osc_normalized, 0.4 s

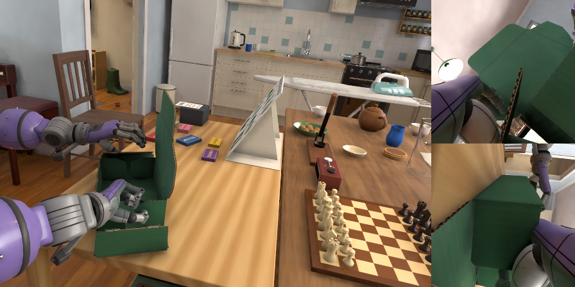R 557 -106 822, 88 13 -46, -7 99 15, 0, tips 17 38 107, 19 52 108, 7 46 62, -11 43 56. L 549 145 862, 83 -11 -54, -46 42 -79, 51, tips 20 -14 125, 21 -80 126, 4 -80 125, -12 -80 122. Base. Camera 472 -699 1230, 33 87 -36, 94 -32 11

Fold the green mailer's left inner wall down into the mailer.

[0.000, -0.012, 0.001, 0.000, 0.000, 0.000, 1.00, 0.007, 0.050, -0.042, 0.011, -0.047, -0.048, 0.000, 0.000, 0.000, 0.000, 0.000, 0.000, 0.016, -0.055, 0.005, 0.081, -0.021, -0.119, -0.09, -0.017, 0.004, -0.001, 0.000, 0.000, 0.000, 0.000, 0.000, 0.000, 0.000, 0.000, 0.000, 0.000, 0.000, 0.000]
